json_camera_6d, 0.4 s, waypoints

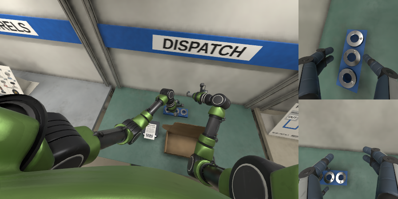R 335 -53 798, 14 -30 94, 99 -2 -15, 72, tips 0 -45 146, 12 44 146, -12 44 147. L 234 76 917, 53 20 83, -5 98 -20, 72, tips 0 45 145, 12 -44 146, -12 -44 146. Base. Camera 1779, 0 -50 -86
{"right": {"position": [0.335, -0.053, 0.798], "rotation": [-0.066, -0.954, -0.292, 0.988, -0.021, -0.155], "gripper": 0.072, "thumb": [0.000, -0.045, 0.146], "index": [0.012, 0.044, 0.146], "middle": [-0.012, 0.044, 0.147]}, "left": {"position": [0.234, 0.076, 0.917], "rotation": [0.848, -0.064, -0.526, -0.050, 0.979, -0.200], "gripper": 0.072, "thumb": [0.000, 0.045, 0.145], "index": [0.012, -0.044, 0.146], "middle": [-0.012, -0.044, 0.146]}, "base": [0.000, 0.000, 0.000]}

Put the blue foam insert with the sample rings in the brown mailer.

{"right": {"position": [0.335, -0.053, 0.799], "rotation": [-0.066, -0.954, -0.292, 0.988, -0.021, -0.154], "gripper": 0.072, "thumb": [0.000, -0.045, 0.146], "index": [0.012, 0.044, 0.146], "middle": [-0.012, 0.045, 0.147]}, "left": {"position": [0.224, 0.071, 0.898], "rotation": [0.474, 0.654, -0.589, -0.707, 0.682, 0.189], "gripper": 0.087, "thumb": [0.000, 0.053, 0.145], "index": [0.012, -0.052, 0.146], "middle": [-0.012, -0.052, 0.147]}, "base": [0.000, 0.000, 0.000]}
